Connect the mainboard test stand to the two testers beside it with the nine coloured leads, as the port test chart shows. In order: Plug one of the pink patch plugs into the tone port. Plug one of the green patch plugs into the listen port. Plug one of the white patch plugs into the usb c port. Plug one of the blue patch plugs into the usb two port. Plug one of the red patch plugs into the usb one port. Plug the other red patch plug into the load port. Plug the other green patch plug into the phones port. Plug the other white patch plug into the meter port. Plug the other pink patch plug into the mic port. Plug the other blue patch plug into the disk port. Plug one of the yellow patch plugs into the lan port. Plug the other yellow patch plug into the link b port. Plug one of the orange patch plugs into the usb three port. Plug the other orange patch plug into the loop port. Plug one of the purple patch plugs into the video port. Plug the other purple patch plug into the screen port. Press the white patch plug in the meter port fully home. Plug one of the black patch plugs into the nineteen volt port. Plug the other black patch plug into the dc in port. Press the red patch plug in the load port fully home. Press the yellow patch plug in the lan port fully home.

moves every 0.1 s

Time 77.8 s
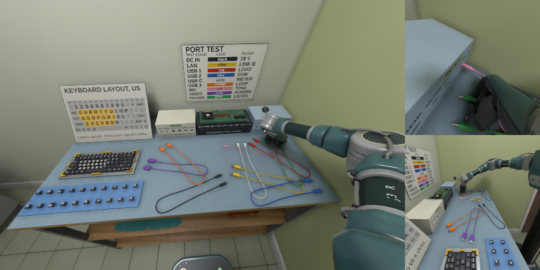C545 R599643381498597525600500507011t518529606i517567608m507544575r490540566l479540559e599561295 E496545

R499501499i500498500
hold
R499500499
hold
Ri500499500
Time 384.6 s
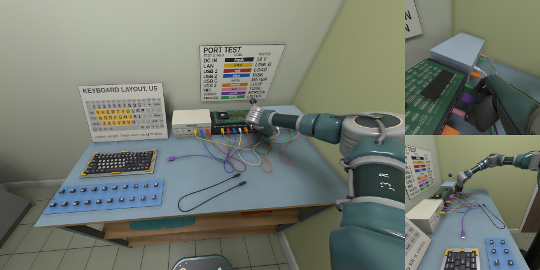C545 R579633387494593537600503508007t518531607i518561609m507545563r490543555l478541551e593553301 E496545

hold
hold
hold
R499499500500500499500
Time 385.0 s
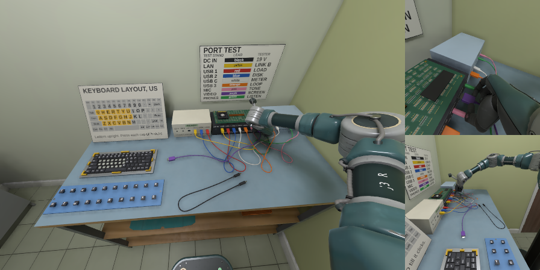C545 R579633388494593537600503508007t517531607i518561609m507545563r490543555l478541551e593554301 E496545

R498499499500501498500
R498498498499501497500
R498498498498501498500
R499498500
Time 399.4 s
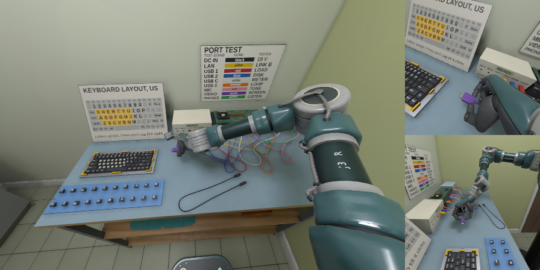C545 R474626349460591495487500599007t519531607i518561608m507543566r490540559l479540554e567545314 E496545

R557493507500518500500
R560500507500519500500e541502481
R559500507500520500500t500518490m500501498r499501499l500501499e537500480
R559500508500520499500
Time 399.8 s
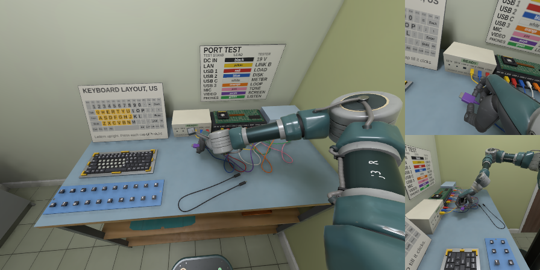C545 R498625353459591506515500599007t519531607i518561608m507544563r490542557l478541552e584545306 E496545

R559499508500519499500
R559499508500519500500
R560499508500520500500e530501475
R559500507499520500500e526500476
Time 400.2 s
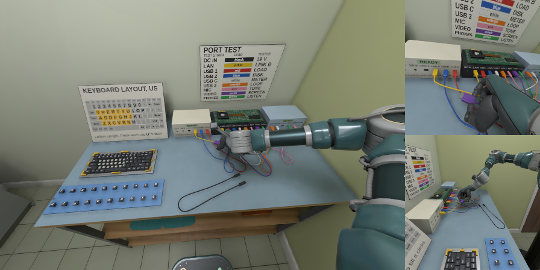C545 R523625358463591517541500591007t518531607i518561608m507544563r490542556l478542552e598546297 E496545

R558499507500520500500e524501476
R559499507500519499500e523505475
R559499508500519499500e524512473
R559499508500520500500e520512475
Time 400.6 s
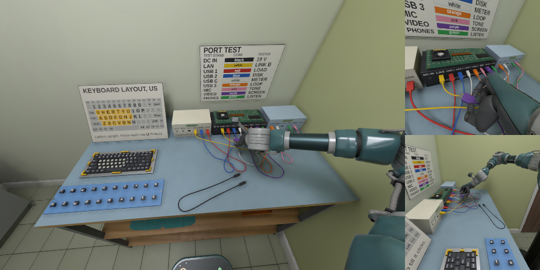C545 R545625361468591525562500579007t518531607i518561608m507544563r490542556l478542552e608549286 E496545

R560499508500520500500e516506478
R559498508500520499500e513503481
R558498508500519499500e511502483
R558499507500520500500e508501487
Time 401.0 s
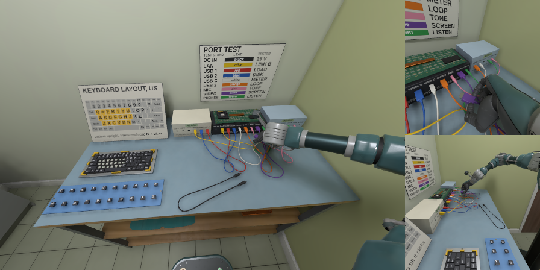C545 R570625365476591533581500558007t518531607i518561608m507544563r490542556l478542552e613550278 E496545

R559498508500520500500
R559499507500520500500
R559499507500519499500
R558499508500519499500
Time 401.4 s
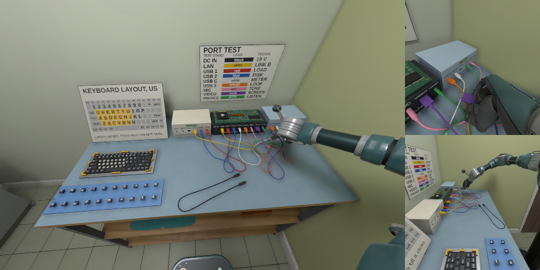C545 R598625370488591538595500530007t518531607i518561608m507544563r490542556l478542552e615551274 E496545

R556499509501519499500
R548503514501517500500e493499512
R537508519500513500500
R519511522500508499500
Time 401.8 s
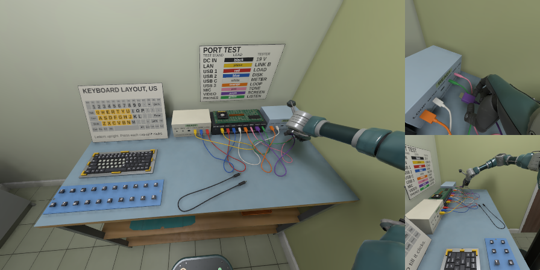C545 R617627377496591540600500509007t518531607i518561608m507544563r490542556l478542552e613551278 E496545

R505512520
R498506512
hold
hold
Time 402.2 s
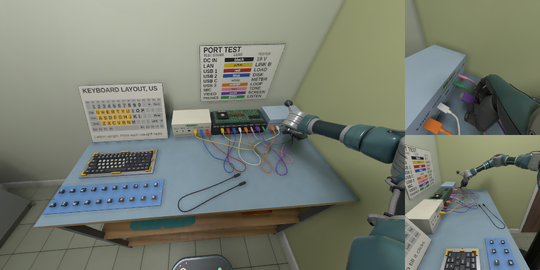C545 R618630381497591540600500508007t518531607i518561608m507544563r490542556l478542552e609553284 E496545

R499499498
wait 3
R499499499
R499499500t500519489i504481488m500501500r500501499l500500499
R499501507499498502500
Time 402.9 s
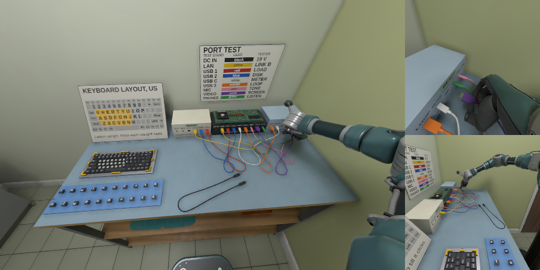C545 R617630381497591541600499508007t518531607i518561608m507545563r490542556l478542551e609553284 E496545

R498503514498497503500
R497504518
R497504516499499501500i504480487
R498502509
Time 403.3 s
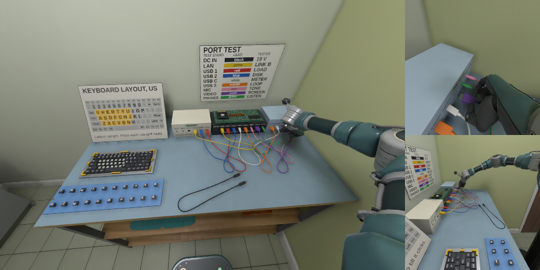C545 R617632388493592538599503510007t517531607i518562609m507545563r490543556l478542551e605554290 E496545

hold
R499498499501500500500t503520489i505479487
hold
hold
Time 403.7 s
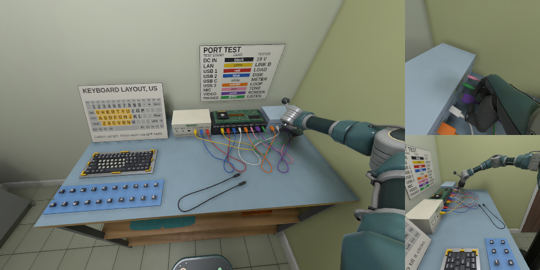C545 R617632388493592539599503511007t518531607i518561609m507545563r490543556l478542551e604555290 E496545

hold
R499499499500501500500
R499499499500502500500
R499499500500503500500
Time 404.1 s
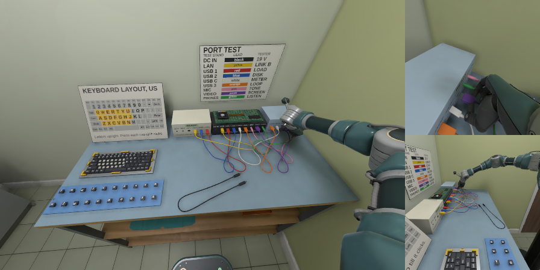C545 R617632389493592539599503510007t518531607i518561609m507545563r490543556l478542551e604555291 E496545

R499499500499503500500
R499499500499503500500
R499499500500503500500
R499499500500503500500
